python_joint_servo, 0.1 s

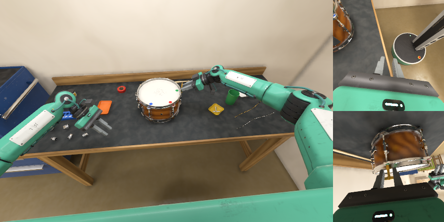R joints 72 37 -86 63 -47 46 -72, 778 -168 961, 26 77 -58, -95 32 0, 24. L joints 38 51 -42 98 -80 88 -79, 519 243 940, -24 -60 -76, -92 39 -1, 24. Torso joints 710. Camera 134 -6 1498, 65 -6 -75, -9 -100 0
right.servo_j([1.259, 0.639, -1.503, 1.093, -0.823, 0.803, -1.261])
right.gripper.move(0.024)
left.servo_j([0.662, 0.883, -0.741, 1.710, -1.396, 1.538, -1.381])
left.gripper.move(0.024)
torso.move(0.710)

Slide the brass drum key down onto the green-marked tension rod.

right.servo_j([1.268, 0.668, -1.501, 1.119, -0.824, 0.812, -1.253])
left.servo_j([0.661, 0.883, -0.741, 1.711, -1.396, 1.537, -1.381])
